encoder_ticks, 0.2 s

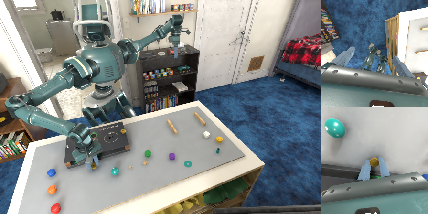R joints 63 85 -75 101 -94 78 31, 382 -477 888, 1 0 -100, -27 -96 -1, 25. L joints 128 69 -97 106 112 -114 71, 370 347 1172, 0 0 -100, 50 -86 0, 110. Torso joints 397. Base. Camera 923 -722 1573, -44 68 -58, 85 53 -2
2762,3021,1196,3195,974,2935,2399,25,3509,2833,949,3253,3328,754,2857,110,397,0,0,2048

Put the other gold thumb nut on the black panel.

2771,3026,1207,3200,980,2954,2398,0,3509,2833,949,3253,3328,754,2857,110,397,0,0,2048
